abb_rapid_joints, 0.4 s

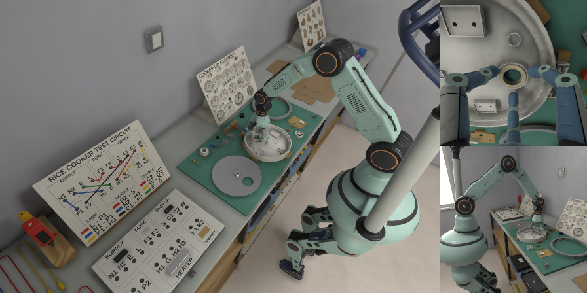R joints 4 39 100 0 34 25, 492 -38 38, -1 0 -100, 87 -49 -1, 52, tips 0 -35 146, 29 17 146, -29 17 146. Torso joints 283. Base. Camera 99 831 967, 39 -54 -74, -79 -62 4
MoveAbsJ [4.1,39.3,100.1,0.4,33.7,24.8], vmax, fine, tool0;
g_MoveTo 52.3;
Set_thumb [0.0,-35.2,146.0];
Set_index [29.2,16.7,146.3];
Set_middle [-29.1,16.7,146.0];
Set_torso [282.8];
Set_base [0.0,0.0,0.0];

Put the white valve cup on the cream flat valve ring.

MoveAbsJ [4.1,39.0,100.2,0.4,33.9,24.8], vmax, fine, tool0;
g_MoveTo 56.8;
Set_thumb [0.0,-36.9,146.0];
Set_index [31.6,17.8,146.3];
Set_middle [-31.6,17.9,146.2];
Set_base [-0.1,-0.1,0.0];
